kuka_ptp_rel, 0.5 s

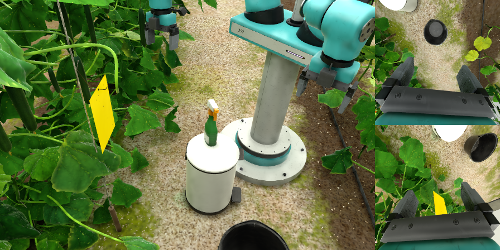R joints -12 40 108 -28 30 22, 631 -150 893, 11 13 -99, -21 97 10, 94. L joints 9 29 100 -26 50 16, 599 430 963, 0 0 -100, -15 99 0, 94. Camera 1260 642 1414, -51 -53 -67, -73 68 2

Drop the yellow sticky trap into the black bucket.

R: PTP_REL {A1 2.13, A2 4.92, A3 -3.55, A4 7.88, A5 -22.52, A6 -14.50}
